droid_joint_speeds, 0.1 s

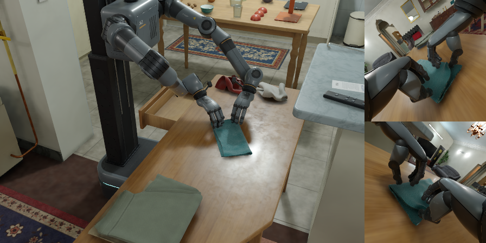R joints 73 47 -116 114 17 -89 148, 531 -150 745, 28 -10 -95, 77 -56 29, 26, tips 17 26 123, 25 68 124, 6 68 124, -14 67 121. L joints 78 11 -127 33 19 53 73, 608 -107 756, -10 -26 -96, 1 97 -26, 22, tips 17 -24 123, 25 -62 125, 6 -63 124, -14 -62 121. Torso joints 598. Base. Camera 884 -1415 1657, -32 76 -57, 93 38 -1

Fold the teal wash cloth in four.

[0.03, 0.13, 0.08, 0.14, 0.06, 0.16, -0.06, 0.55, 0.006, -0.017, -0.007, -0.007, 0.012, -0.002, 0.000, 0.000, 0.000, -0.002, 0.013, 0.000, 0.15, 0.16, 0.04, 0.36, -0.11, -0.18, 0.07, 0.72, 0.008, -0.022, 0.007, 0.000, 0.000, 0.000, 0.000, 0.000, 0.000, 0.000, 0.000, 0.000, 0.000, 0.000, 0.000, 0.00]
